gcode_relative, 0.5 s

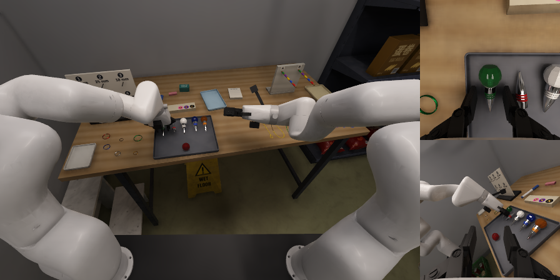R 535 -84 182, 17 98 -4, 80 -16 -58, 47. L 599 227 34, 29 4 -96, 15 -99 0, 45. Camera -24 0 644, 66 0 -75, -1 -100 0

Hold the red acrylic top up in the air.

T1 G91 G1 X0.1 Y0.4 Z0.2 A-2.2 B-13.5 C0.6 S47.1
T2 G91 G1 X-40.6 Y-45.6 Z50.5 A-1.0 B3.1 C10.6 S44.8
